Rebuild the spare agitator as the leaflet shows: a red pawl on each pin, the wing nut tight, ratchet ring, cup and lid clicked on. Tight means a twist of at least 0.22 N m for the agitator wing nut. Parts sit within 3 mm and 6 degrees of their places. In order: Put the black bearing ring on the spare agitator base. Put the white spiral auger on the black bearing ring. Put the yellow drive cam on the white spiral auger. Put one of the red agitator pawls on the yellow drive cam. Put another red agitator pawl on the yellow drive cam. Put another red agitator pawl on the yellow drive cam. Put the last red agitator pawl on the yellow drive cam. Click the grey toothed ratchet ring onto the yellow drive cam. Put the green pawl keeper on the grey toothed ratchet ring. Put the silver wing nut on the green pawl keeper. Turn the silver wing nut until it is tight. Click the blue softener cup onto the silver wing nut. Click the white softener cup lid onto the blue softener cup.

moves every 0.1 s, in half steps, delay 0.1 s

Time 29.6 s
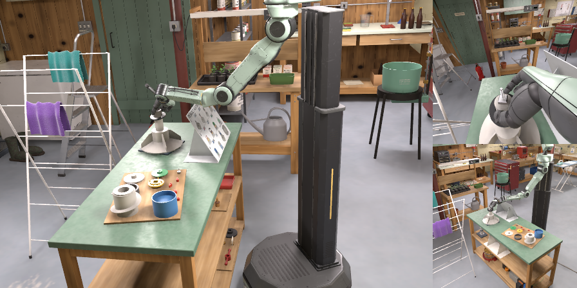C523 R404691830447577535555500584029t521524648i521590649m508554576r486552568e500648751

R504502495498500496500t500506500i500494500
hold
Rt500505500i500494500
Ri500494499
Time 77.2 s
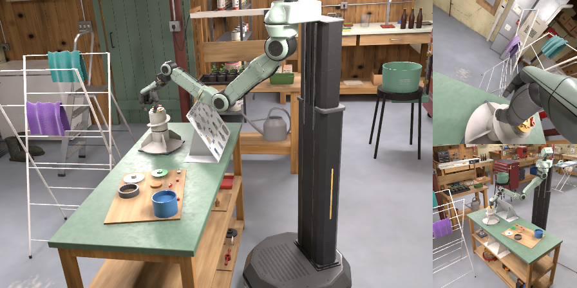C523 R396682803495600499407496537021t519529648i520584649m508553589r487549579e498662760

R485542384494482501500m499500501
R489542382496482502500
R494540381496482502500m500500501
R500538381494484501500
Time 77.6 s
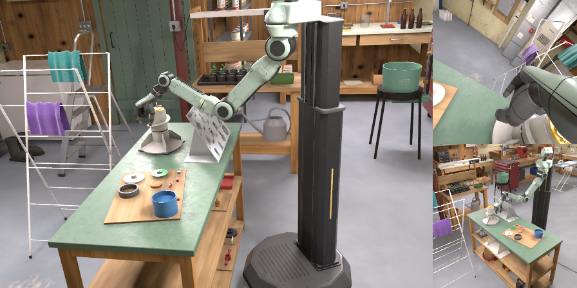C523 R393691777494600496403496524021t519529648i520584649m508552589r487549579e501669749

R507538381494484501500
R512538382496482499500
R516538383496480499500
R520538382494482501500
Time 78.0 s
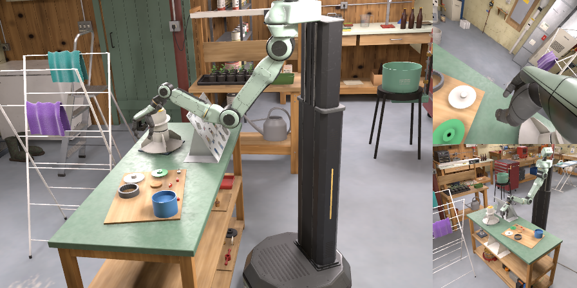C523 R395700750496600492401497511021t519529648i520584649m508552590r487549579e507675739

R526536384494482501500
R532534386493482499500
R538534388493482499500
R545534389496480499500
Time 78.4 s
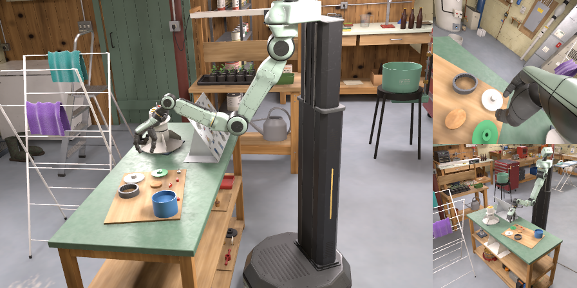C523 R402708724497599488400497498021t519529648i520584649m508552590r487549579e515681730

R549532390496480499500
R554532391494482498500
R558532395494482498500
R563528399494480498500
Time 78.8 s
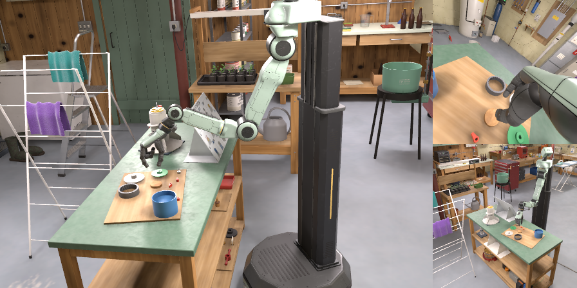C523 R413715700500599485401497484021t519529648i520584649m508552590r487549579e525686724

R567526407494482498500
R566524414494482498500
R562524425494484498500
R559520435496486499500
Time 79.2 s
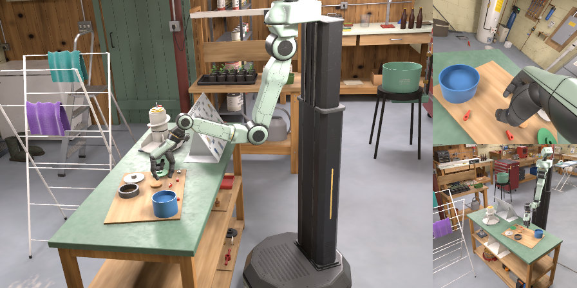C523 R428720680503598482404498471021t519529648i520584649m508552590r487549579e535689721

R553522445496488499500
R543530458497490497500
R530538473497492497500
R514540486
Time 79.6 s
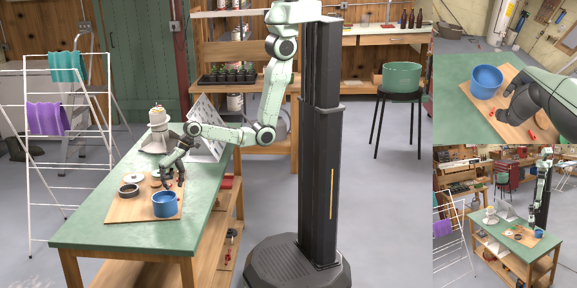C523 R437727671505598480407498463021t519529648i520584649m508552590r487549579e542691720

R505538497
R503528500
R502518501
R500506500
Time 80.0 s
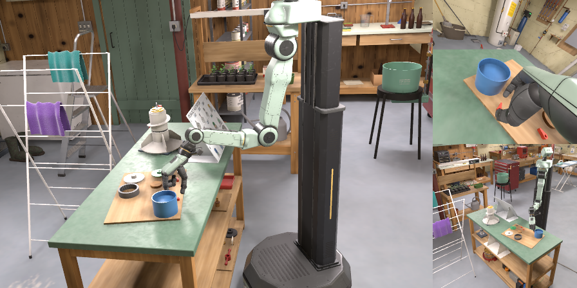C523 R438733670506598480407498463021t519529648i520584649m508552590r487549579e543691721

hold
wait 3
R500510500500498500500
R499520502
R499522502
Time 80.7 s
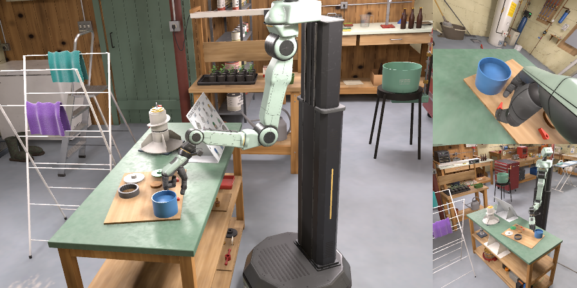C523 R438735670506598480407498462021t519529648i520584649m508552590r487549579e543691721

R499518502t500501500
R500514500t500500501i500501500
R500510500t500504500i500497500m500500498r500500499
Rt500501500i500500501m499500500r500500501
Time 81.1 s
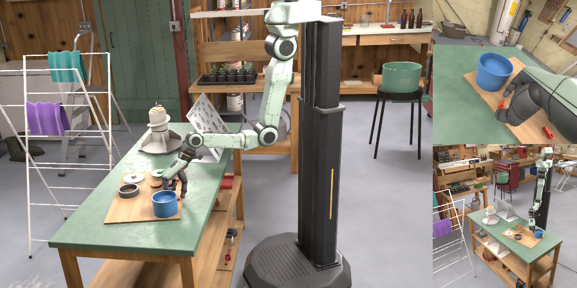C523 R438739670506598480407498462021t519529649i520585649m508552590r487549579e544691721

Rt500501500i500497501
Rt500504499i500499499m499500500r500499500
Rt500507499i500496499m500500496r500500496
Rt500509499i500495499
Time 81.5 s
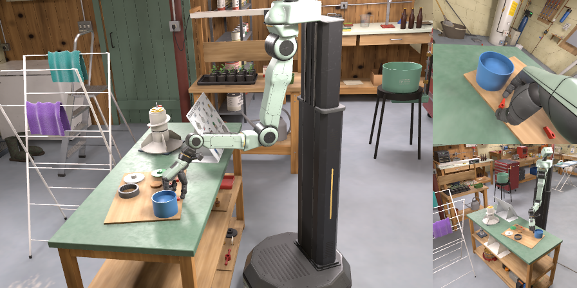C523 R438739670506598480407498462017t520531649i520581649m507552588r487548579e544691721

Rm501500496r500500496
Rm501500496r500500497
Rm500500496r500500497
Rm500500496r500500497
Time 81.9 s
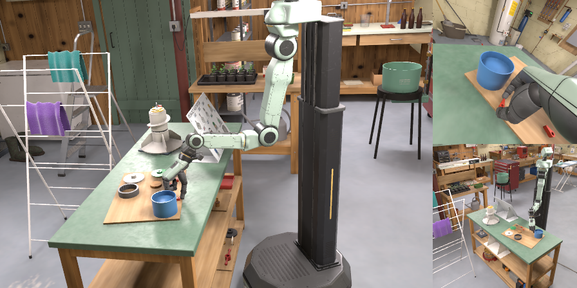C523 R438739670506598480407498462013t520533649i521578649m508552582r487549574e544691721

Rm500500497r500501497
Rm500501497r500501497
hold
Rr500501498
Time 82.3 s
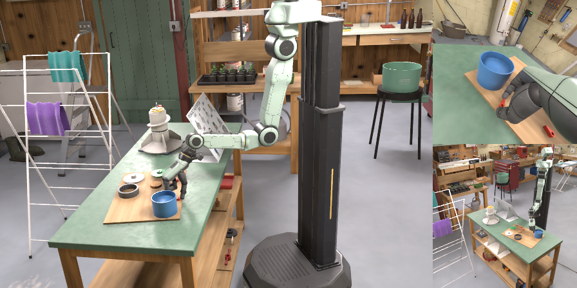C523 R438739670506598480407498462013t520533649i521578649m508553578r487550569e544691721

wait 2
Rt500505499m500500501r500500501
Rt500501499i500503500m500500502r500499505
Rt499496500i499505501m500499509r500497508
Rt499495500i499506501m500499506r500498508
Rt499495500r500500506
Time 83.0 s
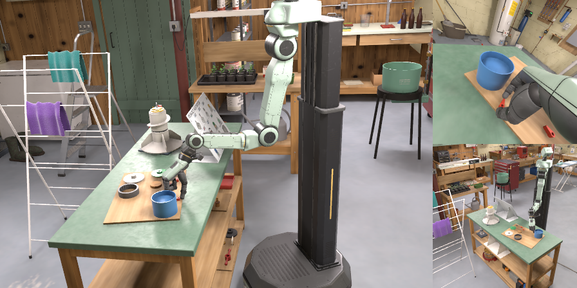C523 R438739670506598480407498462017t520531649i520582650m508552584r487548575e544691721

Rt500497500m500500503
Rt500499500
hold
R500498500m499501502
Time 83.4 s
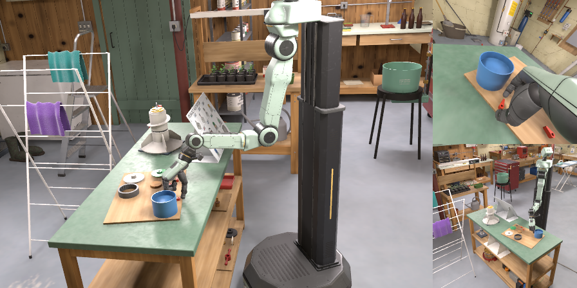C523 R438739670506598480407498462022t519528649i520585650m508552588r487549580e544691721

R500492500
R500484500
R500476500m500500501
R500476500
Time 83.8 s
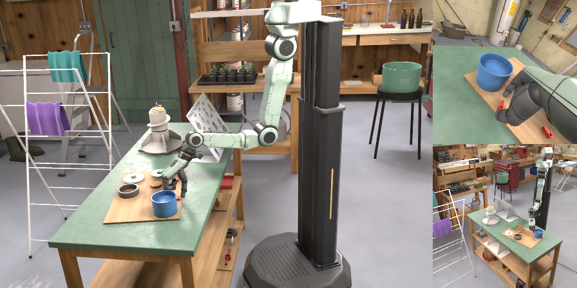C523 R438736670506598480407498462022t519528649i520585650m508552589r487549580e544691721

R500484500
R500492500
R500496500
hold
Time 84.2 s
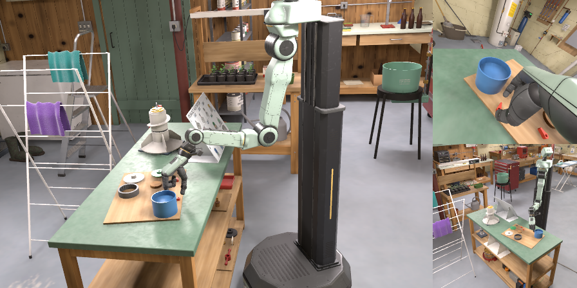C523 R438733670506598480407498462022t519528649i520585650m508552589r487549580e543691721

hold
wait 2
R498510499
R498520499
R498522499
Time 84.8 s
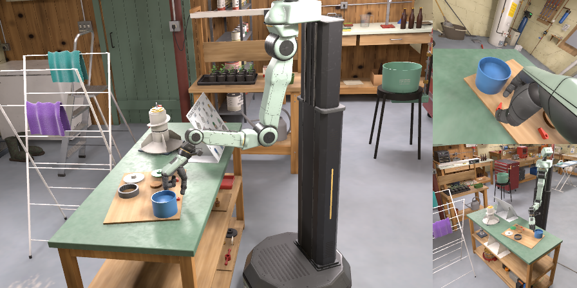C523 R438735670506598480407498462022t519528649i520585650m508552589r487549580e543691721

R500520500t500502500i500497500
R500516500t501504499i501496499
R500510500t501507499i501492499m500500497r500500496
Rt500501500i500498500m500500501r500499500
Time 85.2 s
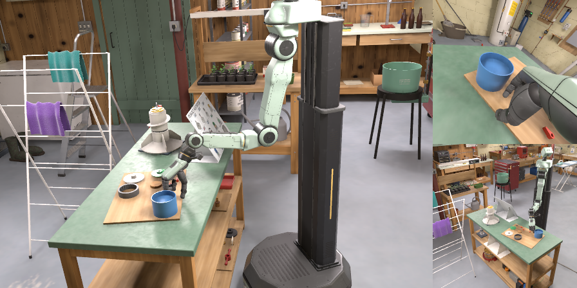C523 R438739670506598480407498462018t520530648i520582650m508552589r487549580e543691721

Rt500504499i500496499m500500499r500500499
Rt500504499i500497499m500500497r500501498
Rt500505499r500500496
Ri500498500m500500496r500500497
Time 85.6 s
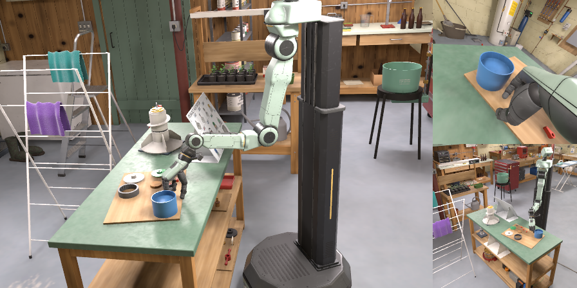C523 R438739670506598480407498462014t520531648i521577649m508552586r487549577e543691721

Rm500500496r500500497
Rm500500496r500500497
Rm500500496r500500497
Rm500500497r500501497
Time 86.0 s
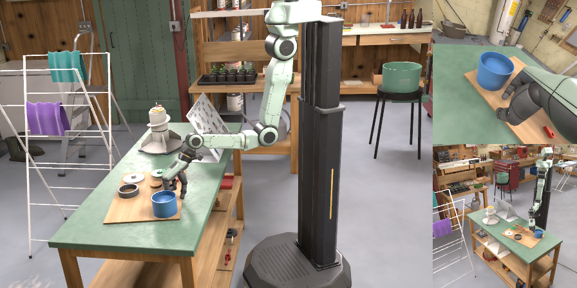C523 R438739670506598480407498462013t520532648i521576649m508552581r487549573e543691721

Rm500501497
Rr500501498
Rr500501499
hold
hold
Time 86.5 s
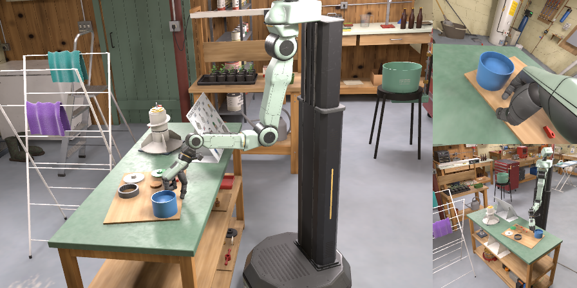C523 R438739670506598480407498462014t520532648i521576649m508553578r487551569e543691721

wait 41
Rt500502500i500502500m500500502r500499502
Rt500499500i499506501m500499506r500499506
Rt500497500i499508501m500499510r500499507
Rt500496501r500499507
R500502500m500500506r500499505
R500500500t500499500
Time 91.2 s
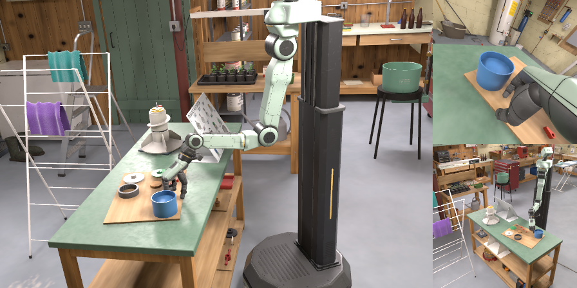C523 R438739670506598480407498462020t520528649i520584650m508552587r487549578e543691721

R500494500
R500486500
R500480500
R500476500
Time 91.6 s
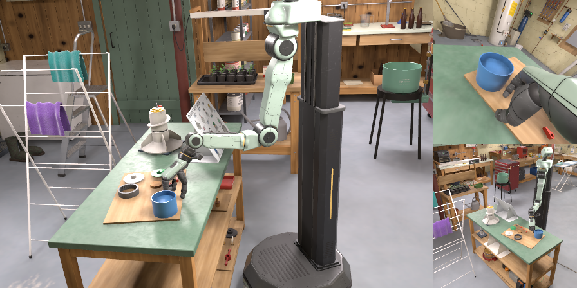C523 R438737670506598480407498462021t520528649i520584650m508552589r487548580e543691721

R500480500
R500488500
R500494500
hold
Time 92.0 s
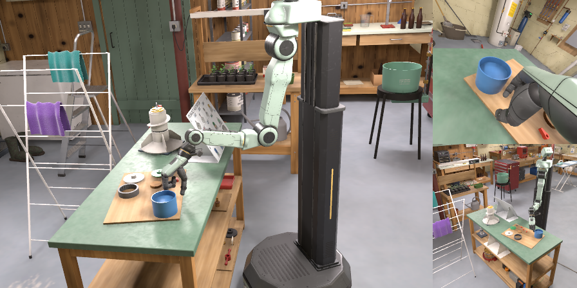C523 R438734670506598480407498462021t520528649i520584650m508552589r487548580e543691721

R500500500
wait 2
R489500514501508498500
R476500529501516498500
R467500543500524500500
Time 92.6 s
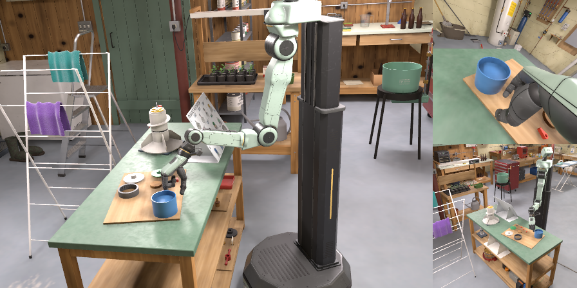C523 R436734672506598480406499466021t520528649i520584650m508552589r487548580e542691721

R462500552500528500500
R464498550500528500500
R469498544502524501500
R474500538502520501500
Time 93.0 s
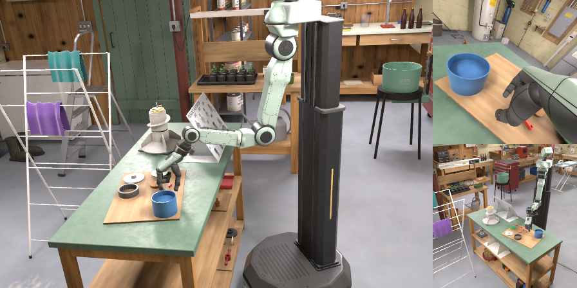C523 R428733683502598479401499486021t520528649i520584650m508552589r487548580e540690722

R479498532502516501500
R485498524502512501500
R490498518502510501500
hold
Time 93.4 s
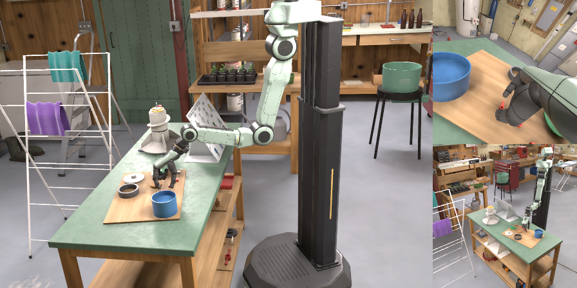C523 R424733689499598479400498497021t520528649i520584650m508552589r487548580e539690722

R499500502
hold
hold
hold
R498502499498494499500
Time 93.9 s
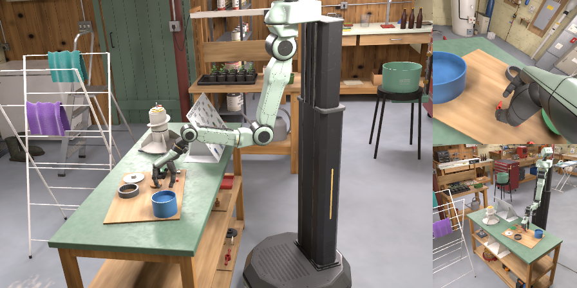C523 R424733690498598480400498498021t520528649i520584650m508552589r487548580e539690722

R497506497497490500500
R496512499499492502500
R498516499500496500500
R498516499500498500500
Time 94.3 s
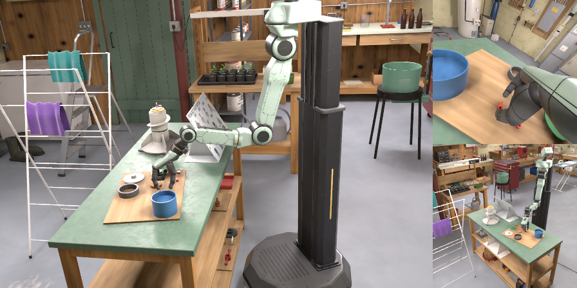C523 R423736690500598479400498493021t520528649i520584650m508552589r487548580e538690722

R500518500t500501500i500498500
R500516500t500502500i500497500
R500510500t500506499i500494499m500500497r500500497
Rt499500500i500499500m500501500r499500500
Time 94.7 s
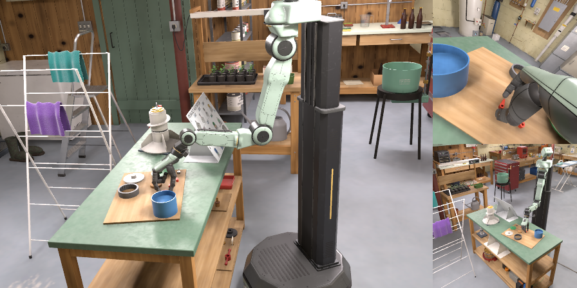C523 R423739689500598479400498492017t520530648i520581650m508552589r487548579e538690722

Rt499500500r500500501
Rt500499501i500500501
Rt500504500i500495500
hold
Rt500505500i501494500
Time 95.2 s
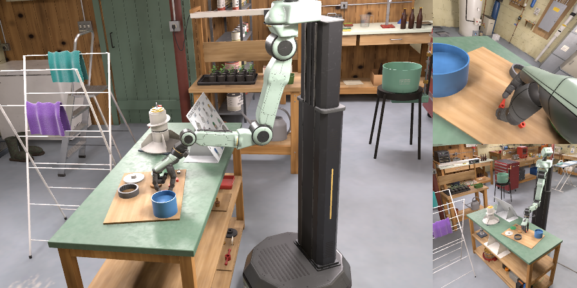C523 R423739689499598479400498492014t519532649i520579650m508553589r487548580e538690722

Rt500504500i501495500
Rt500501499i500498499
Rt501505499i501495498m500499498r500500497
R500502500t501506498i501494498m500500496r500500496
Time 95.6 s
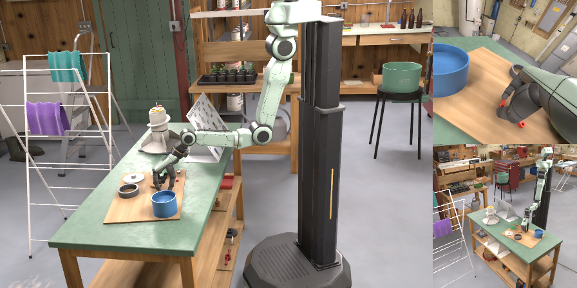C523 R423739689499598479400498492012t519534649i521576650m508553589r487548580e538690722

hold
Rm500500496r500500496
Rm500500496
Rm500500496r500500497
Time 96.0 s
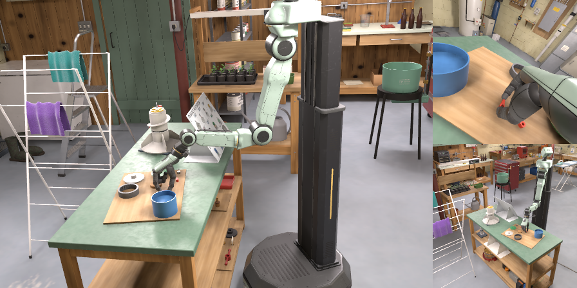C523 R423739689499598479400498492011t520535648i521576650m508553584r487549575e538690722

Rm500500496r500501497
R500496500
R500484500m500500497r500501497
R497468500
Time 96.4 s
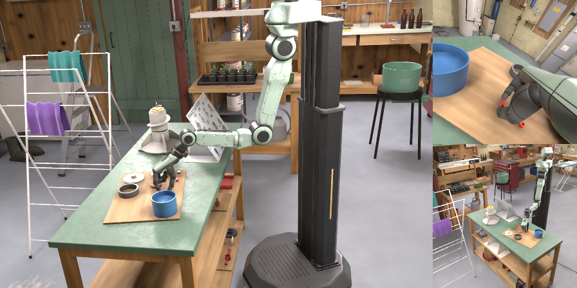C523 R423738689500598479400498492011t520535648i521576650m508553580r487550571e538690722

R492444504500502500500
R487424513500506497500
R473416535501516493500
R460422561502528488500
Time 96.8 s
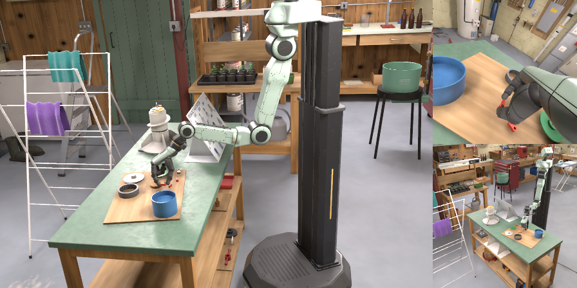C523 R421725692500598479400499496011t520535648i521576650m508553578r487550570e533688722

R450444583500540487500
R442466598500548487500
R443476606503550487500
R446476609503550490500
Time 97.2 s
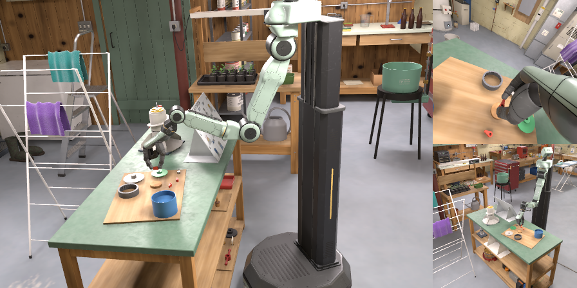C523 R410714710502598478404508527011t520535648i521576650m508553578r487550570e519683724

R453474609502550491500
R459472612504550493500
R467470613504552493500
R472468612505552494500
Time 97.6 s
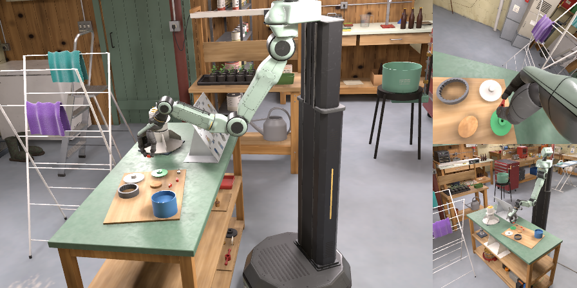C523 R400708735501598478422514560011t520535648i521576650m508553578r487550570e507676729

R477464613505550497500
R481460614505550497500
R489456613505550497500
R495454613506550499500
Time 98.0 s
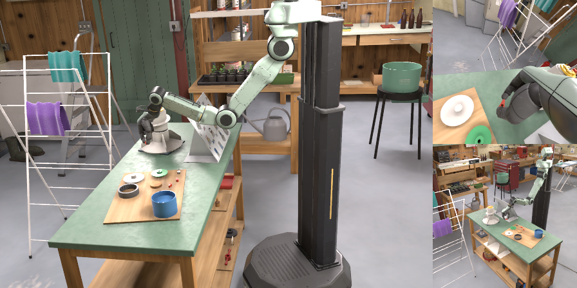C523 R396700760496598481451515586011t520535648i521576650m508553578r487550570e496668736

R499454611507550501500
R505452610507550501500
R510448607509550502500
R515446604509548502500
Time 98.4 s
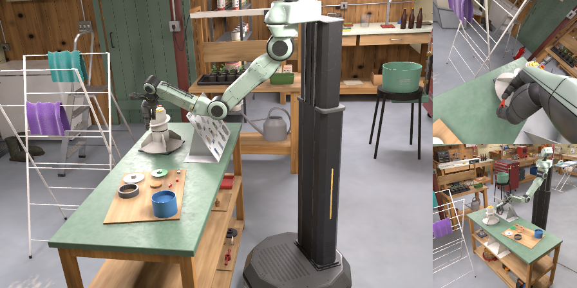C523 R396690784490599487486511598011t520535648i521576650m508553578r487550570e489659744

R520446602509548502500
R525446599512546502500
R527446590512542502500
R527450580510540503500
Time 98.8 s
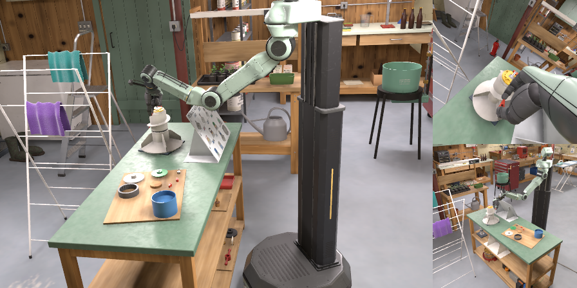C523 R401678807485599499521504598011t520535648i521576650m508553578r487550570e484649753

R528456570509536502500
R527464561509532502500
R523484553509528502500
R521508543506522502500
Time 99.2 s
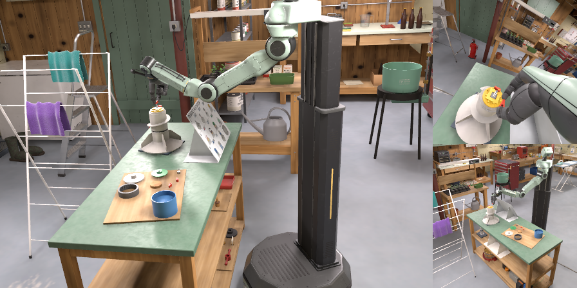C523 R407669822484598509546500589011t520535648i521576650m508553578r487550570e481643759

R514526527504514501500
R507532511
R502530501503502500500
R501522498
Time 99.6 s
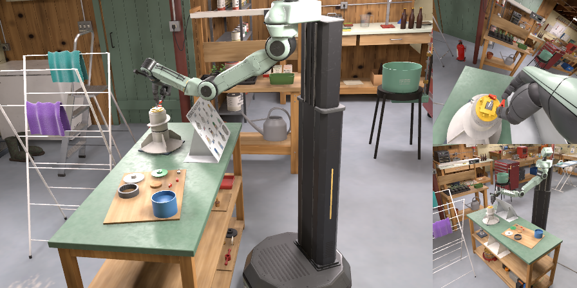C523 R410675828484598513554498584011t520535648i521576650m508553578r487550570e482644760

R501512498
R500502500
hold
hold
